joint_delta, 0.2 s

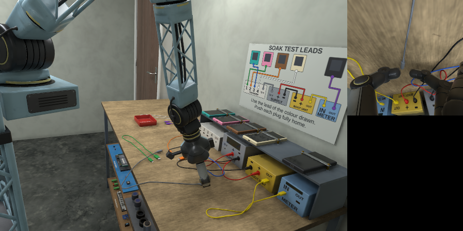R joints 72 52 22 122 38 -14 -147, 455 -465 28, 29 -19 -94, 67 74 6, 20, tips 0 -23 158, 30 128 153, 0 20 160, -30 124 157. Torso joints 621. Base. Camera -140 -821 489, 71 63 -32, 68 -73 7

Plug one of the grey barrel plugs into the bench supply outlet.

R487455507540505508494501t500500500i500497503m500500500r500500500 B500500500
